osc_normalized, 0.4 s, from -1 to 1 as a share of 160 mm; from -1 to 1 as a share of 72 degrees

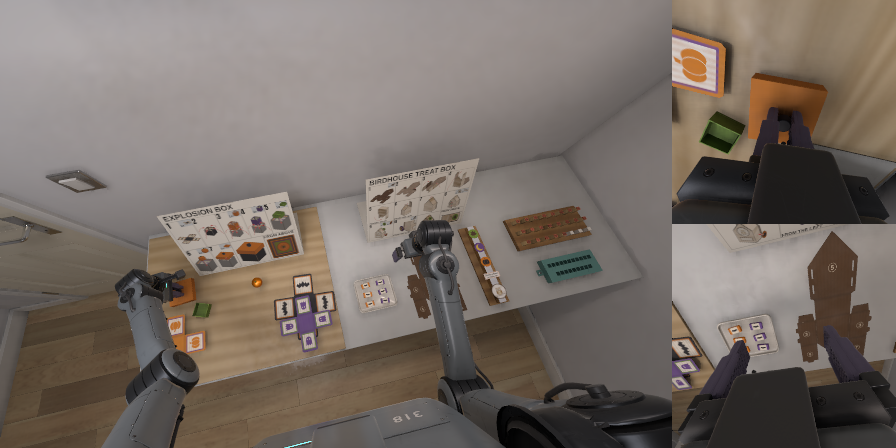R 358 -293 202, 0 0 -100, 0 -100 0, 94. L 424 544 56, 0 0 -100, 100 10 0, 16. Base. Camera 215 -11 989, 35 -7 -93, -20 -98 0

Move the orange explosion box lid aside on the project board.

[0.000, 0.000, 0.000, 0.000, 0.000, 0.000, -1.00, 0.001, 0.003, -0.052, 0.000, 0.000, 0.000, 0.31, 0.000, 0.000, 0.000]
